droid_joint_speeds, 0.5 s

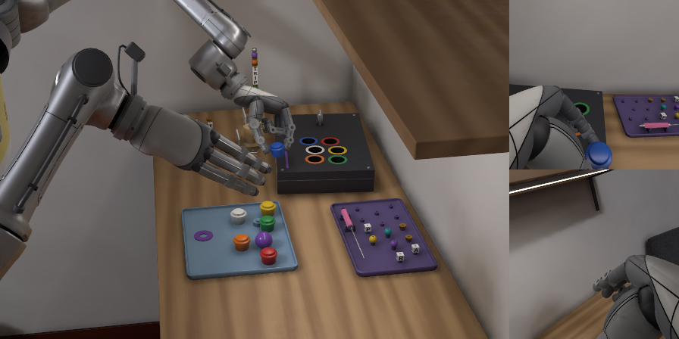R joints 20 77 17 132 -122 88 -72, 534 -350 1123, 60 45 -66, 61 -79 2, 104, tips 9 -10 133, 25 112 135, 7 113 135, -11 113 131. L joints 84 70 -101 103 -133 20 -67, 656 190 870, 11 -61 -78, -98 -21 3, 16, tips 15 -27 134, 17 -71 135, 7 -47 73, -11 -44 65. Torso joints 657. Base. Camera 488 -1433 1680, 6 88 -47, 100 -9 -2

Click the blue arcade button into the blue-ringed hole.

[-0.01, 0.00, 0.00, 0.00, 0.00, 0.00, 0.00, 0.00, 0.000, 0.000, 0.000, 0.000, 0.000, 0.000, 0.000, 0.000, 0.000, 0.000, 0.000, 0.000, 0.02, 0.03, -0.13, -0.37, 0.18, -0.06, 0.03, 0.99, 0.000, 0.000, 0.000, 0.000, 0.000, 0.000, 0.000, 0.000, 0.000, 0.000, 0.000, 0.000, 0.002, 0.000, 0.000, 0.000]
